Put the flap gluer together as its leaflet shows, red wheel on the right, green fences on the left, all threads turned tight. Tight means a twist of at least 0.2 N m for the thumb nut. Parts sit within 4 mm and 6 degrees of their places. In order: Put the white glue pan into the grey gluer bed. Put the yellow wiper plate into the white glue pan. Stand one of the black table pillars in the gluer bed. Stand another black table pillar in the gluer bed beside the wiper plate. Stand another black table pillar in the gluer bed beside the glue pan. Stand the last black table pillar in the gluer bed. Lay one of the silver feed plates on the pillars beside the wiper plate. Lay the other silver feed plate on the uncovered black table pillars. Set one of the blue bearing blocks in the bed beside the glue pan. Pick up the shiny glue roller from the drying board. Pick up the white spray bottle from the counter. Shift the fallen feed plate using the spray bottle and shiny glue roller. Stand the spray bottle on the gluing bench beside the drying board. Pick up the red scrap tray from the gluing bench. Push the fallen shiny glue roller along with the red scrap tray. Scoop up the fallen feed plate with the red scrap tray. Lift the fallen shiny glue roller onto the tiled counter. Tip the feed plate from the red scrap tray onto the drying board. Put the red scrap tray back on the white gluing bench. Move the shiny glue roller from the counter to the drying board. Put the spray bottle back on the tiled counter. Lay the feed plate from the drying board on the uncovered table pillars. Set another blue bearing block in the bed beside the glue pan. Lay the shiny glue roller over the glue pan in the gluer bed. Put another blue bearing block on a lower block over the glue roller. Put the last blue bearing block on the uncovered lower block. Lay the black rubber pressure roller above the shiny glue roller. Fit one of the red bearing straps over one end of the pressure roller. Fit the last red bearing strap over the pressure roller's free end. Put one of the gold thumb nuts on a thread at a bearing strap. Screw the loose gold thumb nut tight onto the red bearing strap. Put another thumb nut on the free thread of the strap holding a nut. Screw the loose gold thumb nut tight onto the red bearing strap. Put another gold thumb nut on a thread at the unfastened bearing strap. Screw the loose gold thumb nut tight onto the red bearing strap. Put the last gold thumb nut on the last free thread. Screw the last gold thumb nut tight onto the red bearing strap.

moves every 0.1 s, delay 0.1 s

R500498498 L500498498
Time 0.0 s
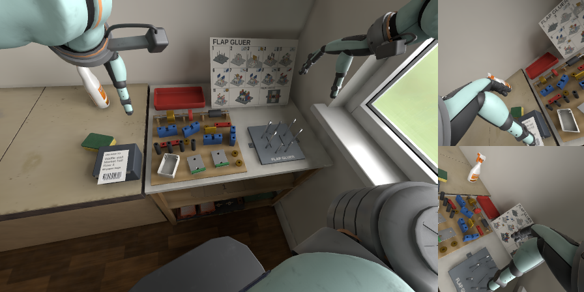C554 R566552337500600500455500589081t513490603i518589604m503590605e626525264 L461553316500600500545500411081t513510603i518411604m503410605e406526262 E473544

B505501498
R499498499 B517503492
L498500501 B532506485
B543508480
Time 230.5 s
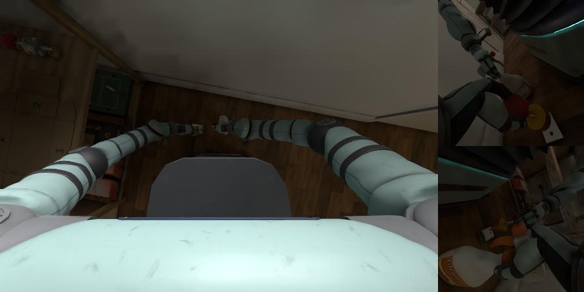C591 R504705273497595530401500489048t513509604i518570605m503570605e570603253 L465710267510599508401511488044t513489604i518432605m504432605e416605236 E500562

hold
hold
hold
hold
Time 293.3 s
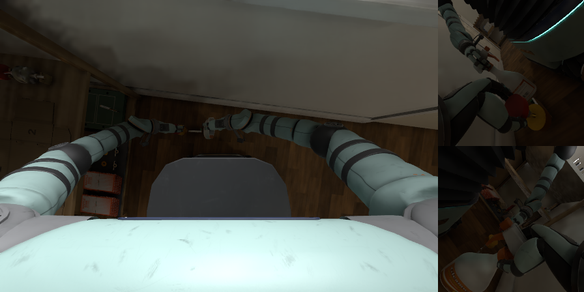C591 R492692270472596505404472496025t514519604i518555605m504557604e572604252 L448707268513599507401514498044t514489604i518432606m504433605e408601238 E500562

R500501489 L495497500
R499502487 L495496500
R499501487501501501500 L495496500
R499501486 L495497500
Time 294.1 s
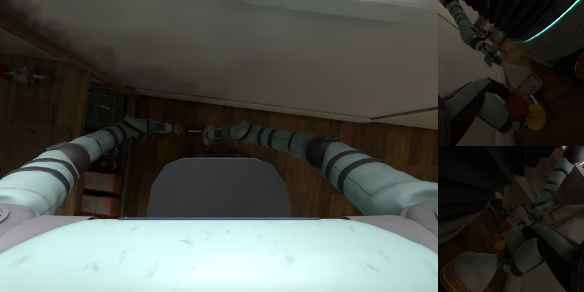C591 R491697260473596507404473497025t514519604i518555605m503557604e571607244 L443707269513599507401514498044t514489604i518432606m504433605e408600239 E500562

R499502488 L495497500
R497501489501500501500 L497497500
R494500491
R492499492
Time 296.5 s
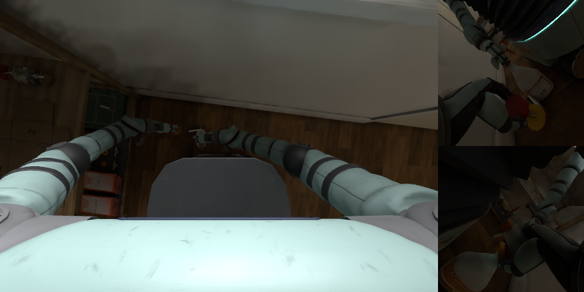C591 R480701257472596508404473496025t513519604i518555605m503557605e557609238 L441707269513599507401514498044t514489604i518432606m504433605e408600239 E500562

R500496505
R500496505
R501496505
R501496505
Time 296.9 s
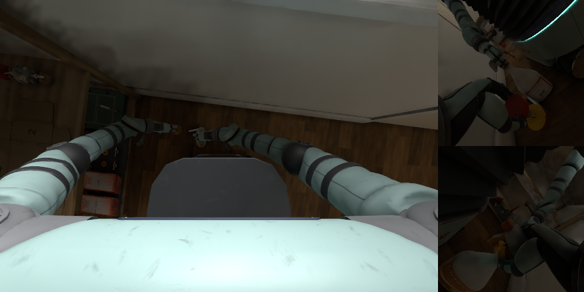C591 R480701260472596508404473496025t513519604i518555605m503557605e556609240 L441707269513599507401514498044t514489604i518432606m504433605e408600239 E500562

R500496505
R500496505
R501496504 Lt502463488i499524494
hold
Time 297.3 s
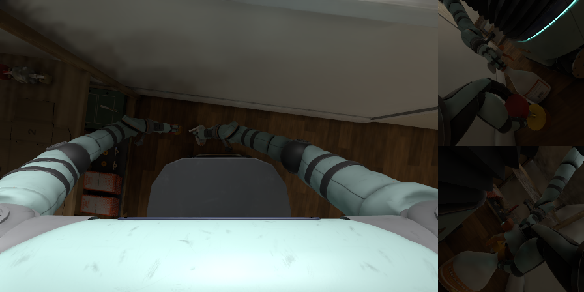C591 R480701262472596508404473497025t513519604i518555605m503557605e555608241 L441707269513599507401514498044t514489604i518432606m504433605e408600239 E500562

hold
hold
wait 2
R500496500 B504500500
B516499500
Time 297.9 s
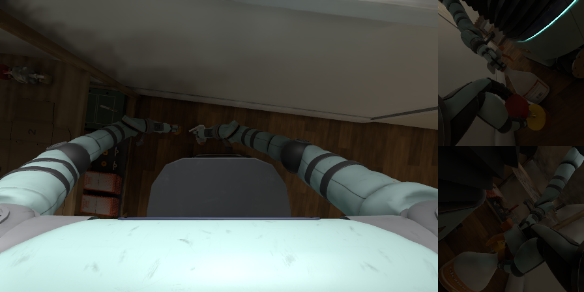C591 R480701262472596508404473497025t513519604i518555605m503557605e554608241 L441707269513599507401514498044t513489604i518432605m504433605e408600239 E500562

L500497500 B530498500
B536497500
B532498500
B518499500
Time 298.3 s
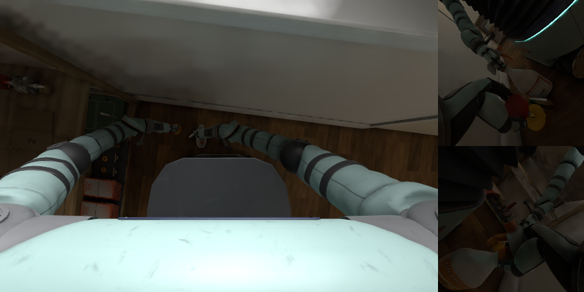C591 R480701262472596508404473497025t513519604i518555605m503557605e554608241 L441707269513599507401514498044t513489604i518432605m504433605e408600239 E500562

B505505499
B500516499
B501523500
R499498500 B502519501
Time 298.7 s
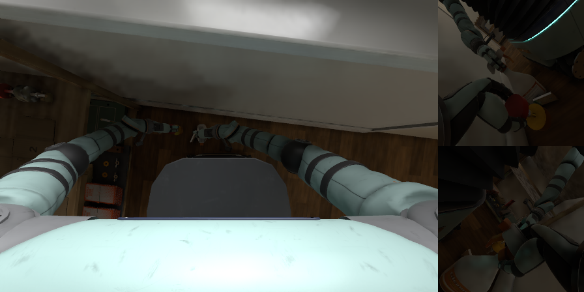C591 R479701263472596509404472496025t512519604i518555605m503558605e553608242 L440707269513599507401513498044t513489604i518432605m504433605e406600239 E500562

hold
Rt504533487i498482493
hold
hold
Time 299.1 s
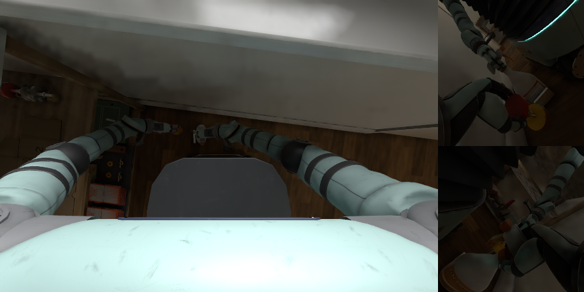C591 R481701262472596508404472497025t512519604i518555605m503558605e555608241 L442707269513599507401514498044t513489604i518432605m504433605e408600239 E500562

hold
hold
hold
R501495499 L503498495
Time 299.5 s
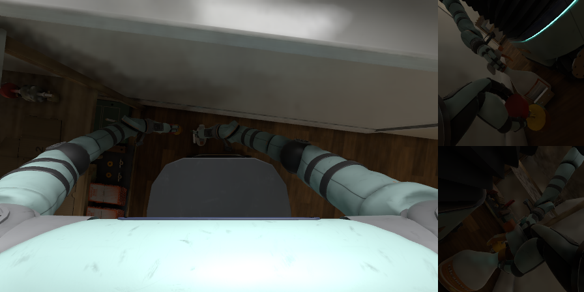C591 R480701262472596508404473497025t513519604i516556605m503557604e554608241 L441707269513599507401514498044t513489604i518432605m504433605e408600239 E500562

R502496499500500501500 L506500490501500498500
R502496499500500502500 L507501489
R501496498 L507500490501500498500
L507500489501500498500
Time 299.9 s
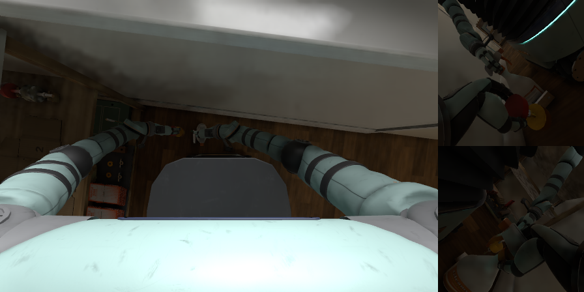C591 R481701262471595508404472497025t513519604i516556605m503557604e555608241 L443708266515599508401515498044t513489604i518432605m504433605e409602237 E500562

R502496499500499501500 L507501489501500498500
R502496499500499502500 L507501489501500498500
L507501490
R501497500 L507500494500500499500
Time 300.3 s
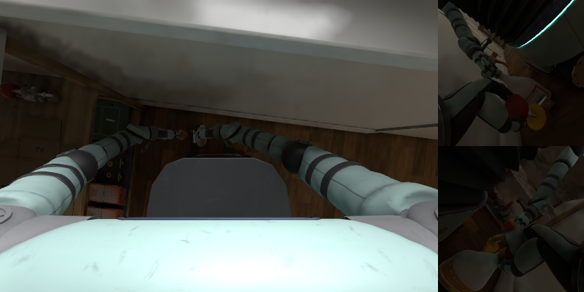C591 R481701262470595507405470496025t513519604i516556605m503557604e555608241 L446710261518598509402519498044t513489604i518432605m504433605e411603234 E500562

R502497499500500501500 L506499498500500499500
R502496499500500502500 L505499500500500499500
R502496499 L505499500500500499500
R501496499500500501500 L505498500
